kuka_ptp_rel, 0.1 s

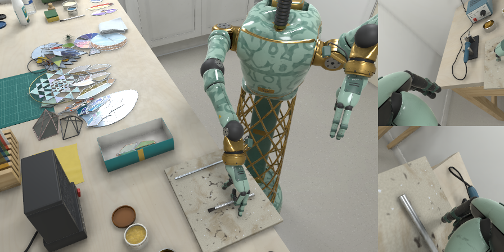R joints 96 -4 54 44 -79 -33 4, 569 4 29, 21 -22 -95, 72 70 0, 57, tips 13 -9 104, 13 84 105, 5 36 62. L joints 171 34 27 102 -55 -54 36, 416 204 266, 0 0 -100, -100 0 0, 81, tips 13 10 103, 18 -89 104, 3 -89 105. Torso joints 711. Camera 1049 79 791, -66 -27 -70, -36 93 -3

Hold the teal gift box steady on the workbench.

R: PTP_REL {A1 -0.72, A2 0.76, A3 4.09, A4 -0.30, A5 -3.42, A6 -2.21, A7 -0.29}
R: GRIP(40.0)
R: SET_thumb({thumb_x -0.1, thumb_y 4.2, thumb_z -4.7})
L: PTP_REL {A1 -0.03, A2 0.09, A3 -0.37, A4 0.79, A5 -0.49, A6 0.73, A7 0.54}
SET_torso({t1 3.5})
